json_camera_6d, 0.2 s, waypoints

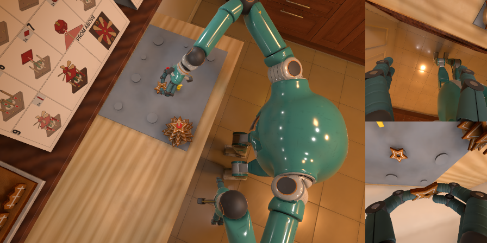R -96 -157 990, -63 41 66, 14 89 -43, 31, tips 0 -26 130, 12 24 131, -12 19 129. L 127 290 780, -2 31 95, 10 -94 31, 126, tips 0 75 145, 12 -74 147, -12 -74 147. Base. Camera 1058, 2 -31 -95
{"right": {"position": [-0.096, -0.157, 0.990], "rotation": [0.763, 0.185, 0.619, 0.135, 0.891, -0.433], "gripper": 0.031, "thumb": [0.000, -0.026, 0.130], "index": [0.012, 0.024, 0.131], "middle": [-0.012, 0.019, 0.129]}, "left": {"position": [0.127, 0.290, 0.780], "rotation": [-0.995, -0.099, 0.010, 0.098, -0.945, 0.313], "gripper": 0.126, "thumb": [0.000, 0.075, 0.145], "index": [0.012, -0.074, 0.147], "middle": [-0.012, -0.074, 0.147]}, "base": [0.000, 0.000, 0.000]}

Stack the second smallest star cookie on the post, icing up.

{"right": {"position": [-0.055, -0.092, 0.928], "rotation": [0.765, 0.166, 0.623, 0.162, 0.886, -0.435], "gripper": 0.015, "thumb": [0.000, -0.023, 0.129], "index": [0.012, 0.019, 0.129], "middle": [-0.012, 0.019, 0.129]}, "left": {"position": [0.128, 0.290, 0.780], "rotation": [-0.995, -0.099, 0.010, 0.097, -0.945, 0.312], "gripper": 0.126, "thumb": [0.000, 0.075, 0.145], "index": [0.012, -0.074, 0.147], "middle": [-0.012, -0.074, 0.147]}, "base": [0.000, 0.000, 0.001]}
